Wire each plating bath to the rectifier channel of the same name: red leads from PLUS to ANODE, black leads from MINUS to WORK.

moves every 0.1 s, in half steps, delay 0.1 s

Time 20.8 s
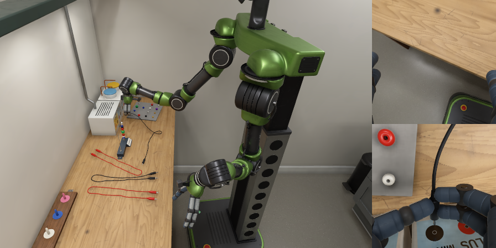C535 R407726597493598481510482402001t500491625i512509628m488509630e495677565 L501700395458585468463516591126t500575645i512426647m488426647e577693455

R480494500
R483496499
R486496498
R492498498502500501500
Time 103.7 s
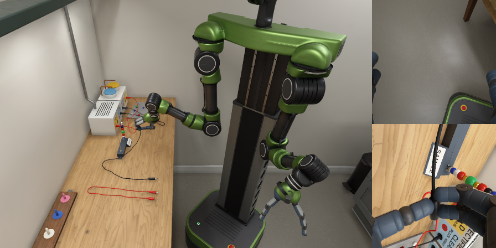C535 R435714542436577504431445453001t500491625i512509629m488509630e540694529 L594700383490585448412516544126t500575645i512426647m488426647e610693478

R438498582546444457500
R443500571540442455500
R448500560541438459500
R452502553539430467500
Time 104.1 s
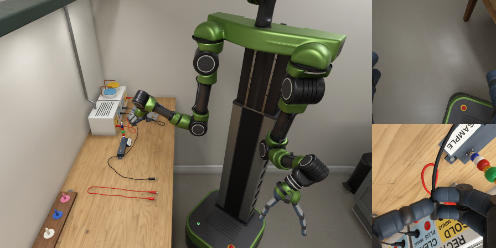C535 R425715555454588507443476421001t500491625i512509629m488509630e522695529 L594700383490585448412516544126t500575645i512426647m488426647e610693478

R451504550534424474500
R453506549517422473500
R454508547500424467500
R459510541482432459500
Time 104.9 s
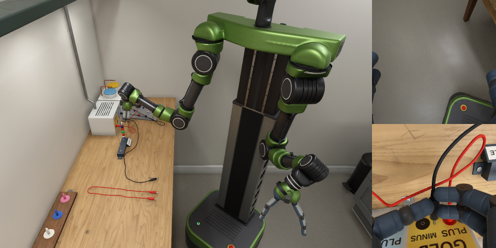C535 R411720570493598483509484402000t500491625i512509629m488509630e495690538 L594700383490585448412516544126t500575645i512426647m488426647e610693478

R481540522
R491528516
R496514509
hold
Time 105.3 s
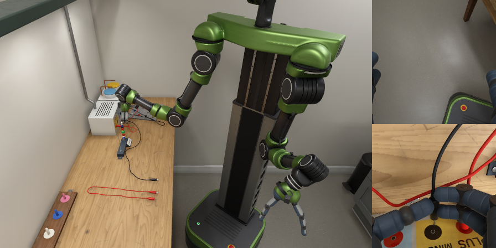C535 R408725573495598482511483402001t500491625i512509629m488509630e493689540 L594700383490585448412516544126t500575645i512426647m488426647e610693478

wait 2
R503498499
hold
R503498497
R503496497
hold
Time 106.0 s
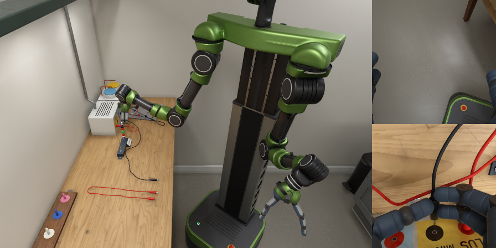C535 R408726573494598482511483402001t500491625i512509629m488509630e493689540 L594700383490585448412516544126t500575645i512426647m488426647e610693478

hold
hold
R493498501
R485498504
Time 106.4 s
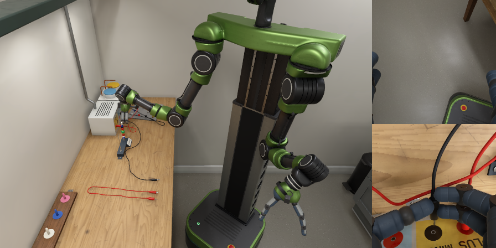C535 R408726572494598482511483402001t500491625i512509629m488509630e493689540 L594700383490585448412516544126t500575645i512426647m488426647e610693478

R479498503
R479498502
R482498501
R485498500
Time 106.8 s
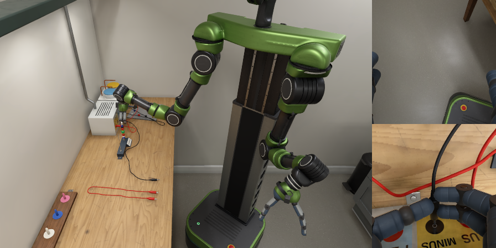C535 R404726573494598482511483402001t500491625i512509629m488509630e490687540 L594700383490585448412516544126t500575645i512426647m488426647e610693478

hold
hold
hold
hold
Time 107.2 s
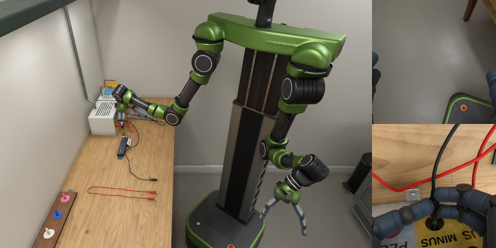C535 R403726573494598482511483402000t500491625i512509629m488509630e489687541 L594700383490585448412516544126t500575645i512426647m488426647e610693478

R489496499
R478496499
R470496499
R470498499
R472498498
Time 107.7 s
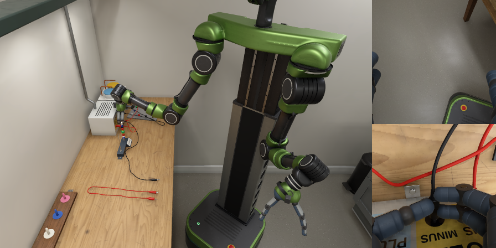C535 R401726573495598482510483402000t500491625i512508629m488509631e486686541 L594700383490585448412516544126t500575645i512426647m488426647e610693478

hold
hold
R482496501
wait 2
R494496499
R504496500
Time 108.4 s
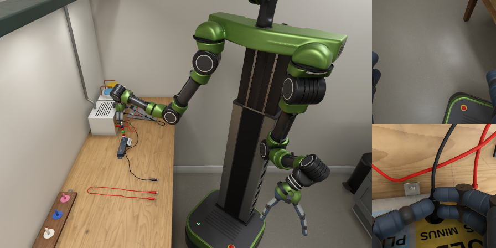C535 R401726573495598482510483402000t500491625i512508629m488509631e486685541 L595700383490585448411516544126t500575645i512426647m488426647e610693478

R506496501
hold
hold
hold
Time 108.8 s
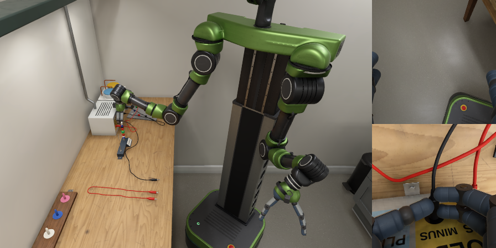C535 R401726572494598482511483402000t500491626i512508629m488509631e487686541 L594700383490585448411516544126t500575645i512426647m488426647e610693478

hold
Rt500514490i500489493m500486490
Rt500500499i500501499m500500497
Rt500489504i500510502m500510500
Rt500487504i500512501m500511500
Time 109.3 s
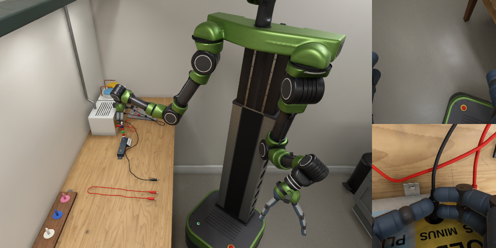C535 R401726572494598482511483402001t500491626i512509629m488510630e487686541 L594700383490585448412516544126t500575645i512426647m488426647e610693478

Rt500486504i500512501m500512501
Rt500494502i500506501m500505501
Rt500499500i500501500
Rm500499500
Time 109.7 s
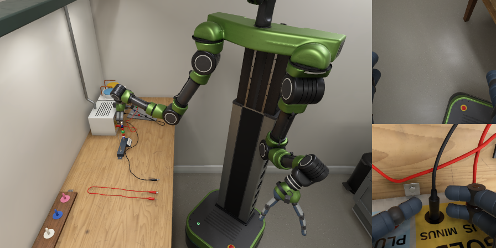C535 R401726573494598482511483402025t500478630i512520631m488521631e487686541 L594700383490585448412516544126t500575645i512426647m488426647e610693478

Ri500499500
R504494500
R509478504
R519458506501502503500
R532448508512514512500
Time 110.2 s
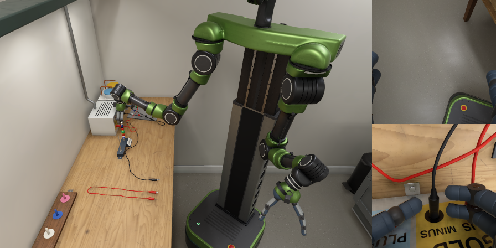C535 R401724573494598482511483402025t500479629i512520631m488520631e487686541 L594700383490585448412516544126t500575645i512426647m488426647e610693478

R543446502522528523500
R554454492530544536500
R561460477531556543500
R565472453519564544500
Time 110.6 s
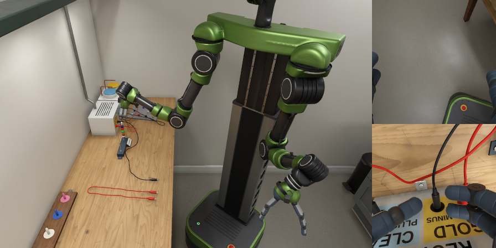C535 R408716573479598496495495400025t500479629i512520631m488520631e495690538 L594700383490585448412516544126t500575645i512426647m488426647e610693478

R565480429506570540500
R562490412486572531500
R557494405472570527500
R558498397462560531500
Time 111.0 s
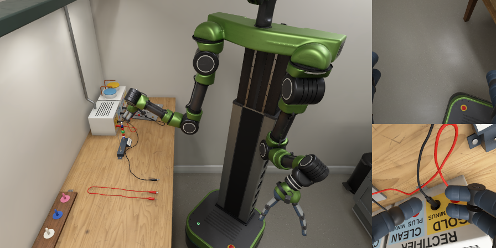C535 R419713560458590511454490412025t500479629i512520631m488520631e512694530 L594700383490585448412516544126t500575645i512426647m488426647e610693478

R562500388458548540500
R567502381451542544500
R567502381445542543500
R561500391438548535500
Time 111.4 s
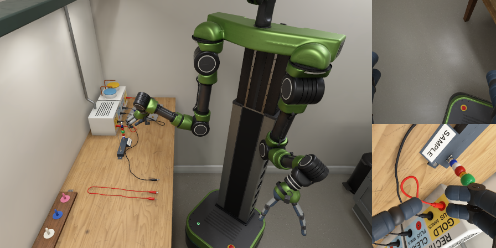C535 R427713543442582505440462430025t500479629i512520631m488520631e525695529 L594700383490585448412516544126t500575645i512426647m488426647e610693478

R553502403433552527500
R543502416431554517500
R539502425430554508500
R534500430432556500500
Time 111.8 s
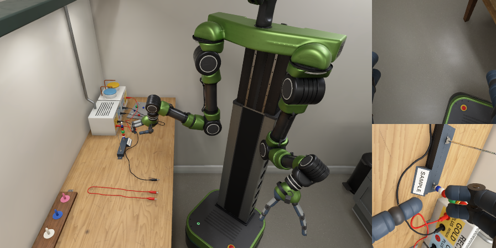C535 R436712526430571496432431475025t500479629i512520631m488520631e542694530 L594700383490585448412516544126t500575645i512426647m488426647e610693478

R533500432433558493500
R533500432432558485500
R534500430433556478500
R536498426436554471500
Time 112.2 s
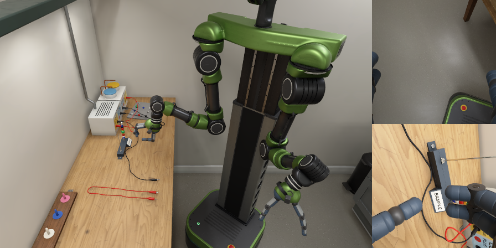C535 R441712516431572493428433518025t500479629i512520631m488520631e545693531 L594700383490585448411516544126t500575645i512426647m488426647e610693478

R538498421440552462500
R543500410445550453500
R546504398451546444500
R551510389459540442500
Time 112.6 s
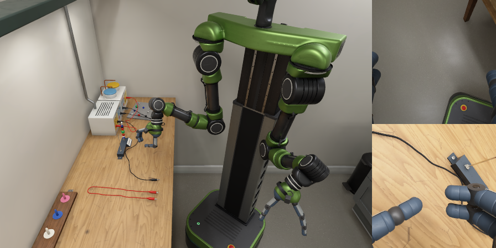C535 R447713503445582487429461558025t500479629i512520631m488520631e544694532 L594700383490585448411516544126t500575645i512426647m488426647e610693478

R553516384465538442500
R553524388469546448500
R551530393473558453500
R546534404486562449500
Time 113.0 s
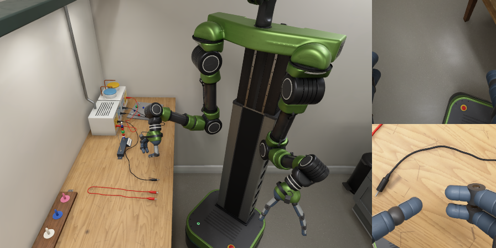C535 R456716484468593481440496580025t500479629i512520631m488520631e540694533 L594700383490585448412516544126t500575645i512426647m488426647e610693478

R539534414501562445500
R530532426516554441500
R523530436526548444500
R517526448526538453500
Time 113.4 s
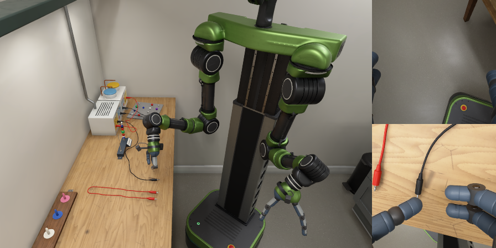C535 R463722470493599490471508595025t500479629i512520631m488520631e535695534 L594700383490585448411516544126t500575645i512426647m488426647e610693478

R514518465522528466500
R509510480514518480500
hold
hold
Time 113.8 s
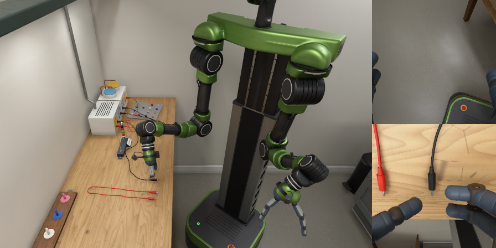C535 R465725464512599502488500599025t500479629i512520631m488520631e524695528 L594700383490585448412516544126t500575645i512426647m488426647e610693478

hold
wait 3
R501500503
hold
hold
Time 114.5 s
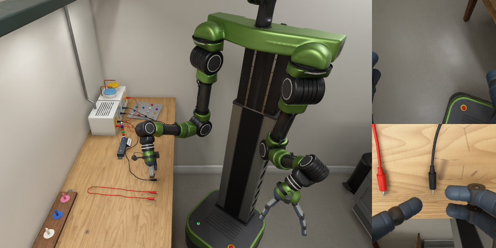C535 R465725464512599502488500599025t500479629i512520631m488520631e524695528 L594700383490585448412516544126t500575645i512426647m488426647e610693478

R497522503500506500500
R493544501500510500500
R493558501500512500500
R495558502500510500500
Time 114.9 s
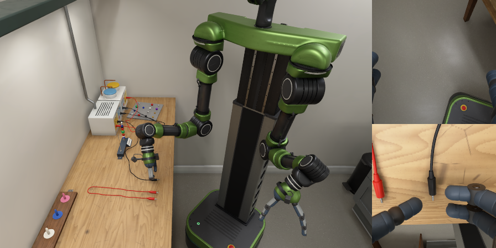C535 R465729464512599501491500600025t500479629i512520631m488520631e525695528 L594700383490585448412516544126t500575645i512426647m488426647e610693478

R497552501
R499546502
R501530503
hold
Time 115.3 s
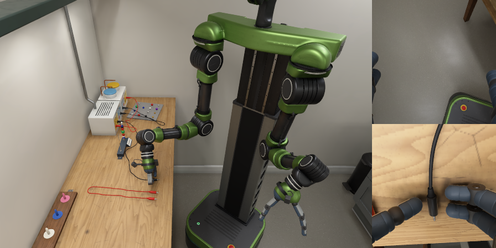C535 R464738464512599501495500600024t500479629i512520630m488520631e526695529 L594700383490585448412516544126t500575645i512426647m488426647e610693478

hold
R501508503t500500501
hold
Rt500500502
Rt500504501i500496501m500495500
hold
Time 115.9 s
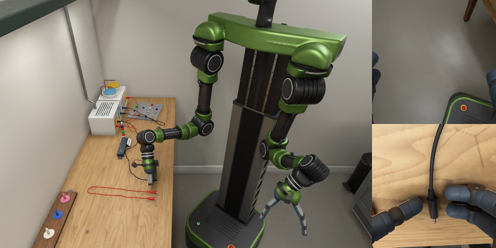C535 R464738464512599500495500600023t500480629i512520630m488520631e527695530 L594700383490585448411516544126t500575645i512426647m488426647e610693478

Rt500504501i500496501m500495500
Rt500504501i500496501m500495500
Ri500496501m500495500
Rt500504501i500496501m500495500
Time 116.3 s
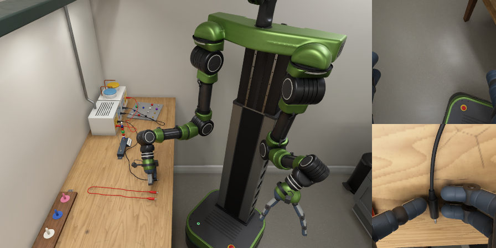C535 R464738464512599500495500600012t500485628i512514630m488513631e527695530 L594700383490585448411516544126t500575645i512426647m488426647e610693478

Rt500504501i500496501m500495500
Ri500496501m500495500
Rt500498501i500496501m500500499
Rt500503499i500498499m500496498
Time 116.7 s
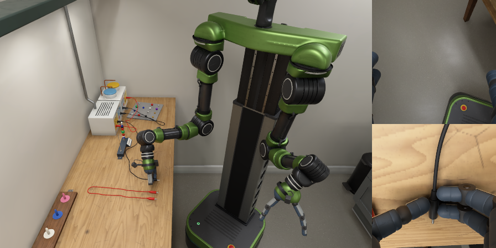C535 R464738464512599500495500600006t500487629i512511630m488510631e527695530 L594700383490585448411516544126t500575645i512426647m488426647e610693478

Rt500513491i500491494m500488492
Rt500522483i500485490m500481488
R502504501t500523481i500482488m500480486
R502496501t500519485i500483490m500481487
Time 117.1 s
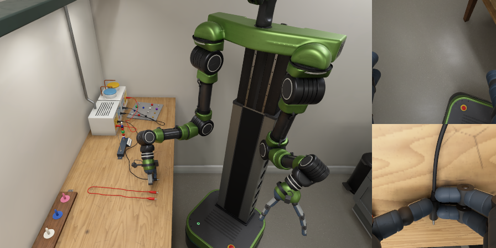C535 R464739465512599501495500600001t500491625i512510628m488510630e527695530 L594700383490585448412516544126t500575645i512426647m488426647e610693478

R502486501
R502476501m500480487
R502468501t500519485i500483489m500479486
R501466503
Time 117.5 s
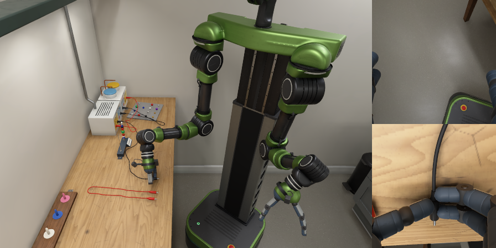C535 R464737464512599501495500600001t500491625i512509629m488510630e527695530 L594700383490585448412516544126t500575645i512426647m488426647e610694478

R501472503
R501482503
hold
hold
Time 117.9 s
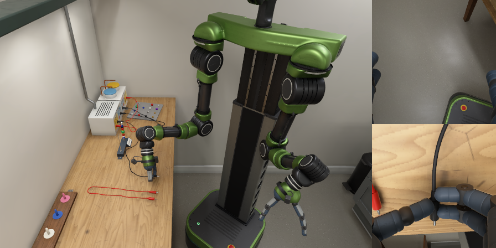C535 R464732465512599501495500600001t500491625i512509629m488510630e526695529 L594700383490585448412516544126t500575645i512426647m488426647e610693478

hold
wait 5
R496492523494494513500
R494484548490486526500
R487474582485476544500
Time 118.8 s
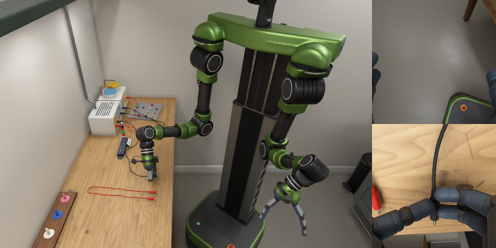C535 R464732465511599500494500600001t500491625i512509629m488510630e526695529 L594700383490585448412516544126t500575645i512426647m488426647e610693478

R482466606482466553500
R479462622488460556500
R477458628496458551500
R474458629510458542500
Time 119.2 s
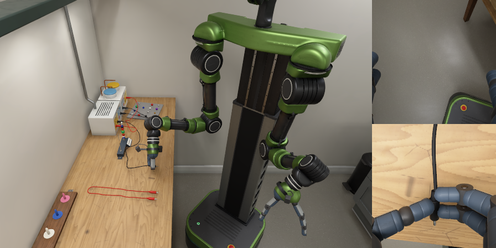C535 R460727480485598491477506597001t500491625i512509629m488510630e541694536 L594700383490585448412516544126t500575645i512426647m488426647e610693478

R472458628520460533500
R470462629527462532500
R469464631531462534500
R468470633533464539500
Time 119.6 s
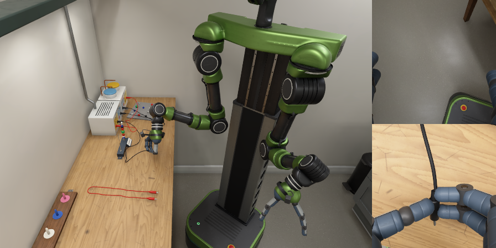C535 R455720501465593492455491589001t500491625i512509629m488510630e548693532 L594700383490585448411516544126t500575645i512426647m488426647e610693478

R465474634536466541500
R462482632545466540500
R460486627554464536500
R460490616562456528500
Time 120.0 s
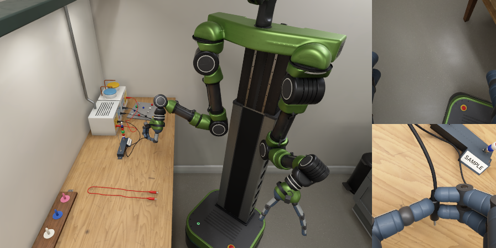C535 R449716523446584500444464574001t500491625i512509629m488510630e550692526 L594700383490585448412516544126t500575645i512426647m488426647e610693478

R462492603568450520500
R461490594571446513500
R459482589572446506500
R455466589572446500500
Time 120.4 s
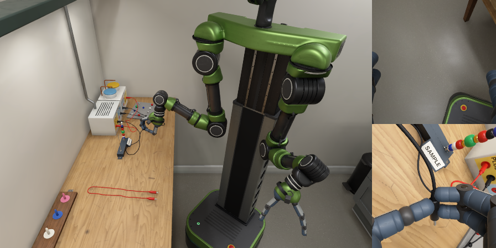C535 R443714541433573511435435539001t500491625i512509629m488510630e547693524 L594700383490585448412516544126t500575645i512426647m488426647e610693478

R449452589572446496500
R445436583571446493500
R444424574569446490500
R444412565568448487500
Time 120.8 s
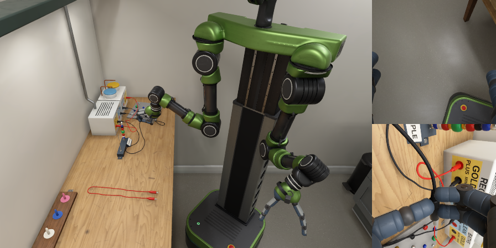C535 R435707555429568517430429490001t500491625i512509629m488510630e538695526 L594700383490585448412516544126t500575645i512426647m488426647e610693478

R443404562564452485500
R442402564555466486500
R443404573543478487500
R445418587533486484500
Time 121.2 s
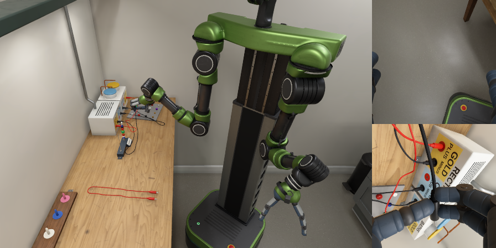C535 R425692566428567521434446447001t500491625i512509629m488510630e522695530 L594700383490585448412516544126t500575645i512426647m488426647e610693478

R448436604528488478500
R455462618521488468500
R461482629515490458500
R467500635506496459500
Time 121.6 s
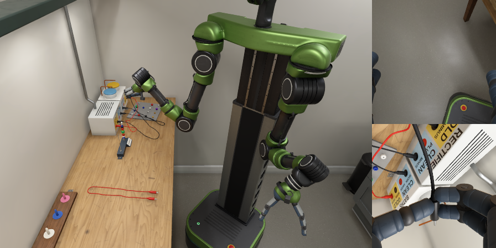C535 R416681585437572527433467433001t500491625i512509629m488510630e498691539 L594700383490585448412516544126t500575645i512426647m488426647e610693478

R471512636500502462500
R476522634498506466500
R478530631501502470500
R483542620503490469500
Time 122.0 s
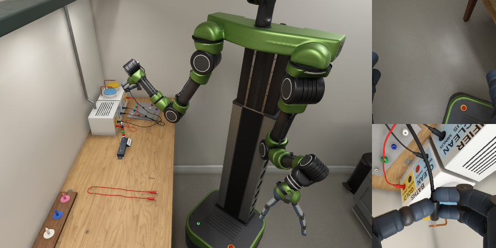C535 R411683604452583527429481433001t500491625i512509629m488510630e487685548 L594700383490585448412516544126t500575645i512426647m488426647e610693478

R487554606508474468500
R494564585517454468500
R500572568524438471500
R502580554522428471500
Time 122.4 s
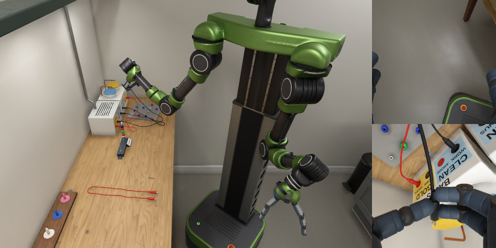C535 R408691623466590526435497424001t500491625i512509629m488510630e482680556 L594700383490585448412516544126t500575645i512426647m488426647e610693478

R504584544515426467500
R504582539500428462500
R503578537484430458500
R498570532471436458500
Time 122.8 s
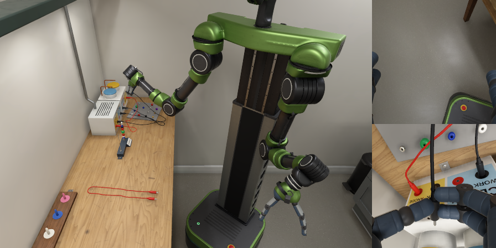C535 R409705631474594521471513405001t500491625i512509629m488510630e486682557 L594700383490585448412516544126t500575645i512426647m488426647e610693478

R497562530466442465500
R495560526471460476500
R493558525482476485500
R490556522492490494500
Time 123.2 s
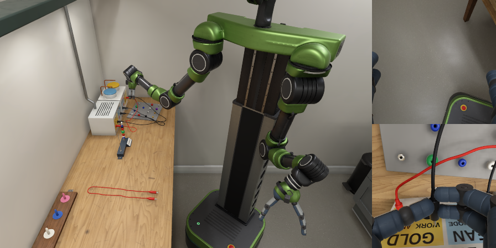C535 R408717636492600498506498400001t500491625i512509629m488510630e480675566 L594700383490585448412516544126t500575645i512426647m488426647e610693478

R488548517
R491532511
hold
hold
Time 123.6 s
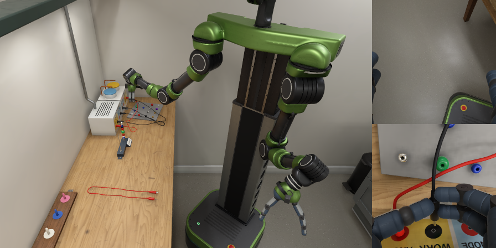C535 R406726639495600494510494401001t500491625i512509629m488510630e477671570 L594700383490585448412516544126t500575645i512426647m488426647e610693478

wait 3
R503498499
hold
R503496497
hold
hold
